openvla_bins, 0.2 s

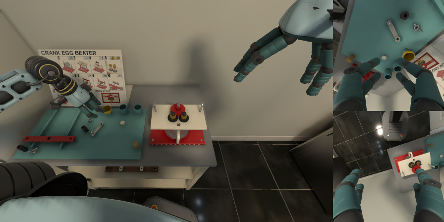R 219 -70 268, 0 63 78, -95 -24 19, 112, tips 19 -66 131, 19 66 131, -19 66 131, -19 -66 131. L -297 -8 557, 22 49 84, -58 -63 52, 34, tips 19 25 131, 19 -25 131, -19 -25 131, -19 25 131. Base. Camera 585, 0 -63 -78

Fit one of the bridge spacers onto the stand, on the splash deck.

128 128 128 128 128 128 255 128 128 128 128 128 128 128 128 128 128 128 128 100 145 147 128 121 119 78 128 128 128 128 128 128 128 128 128 128 128 128 128 128 128
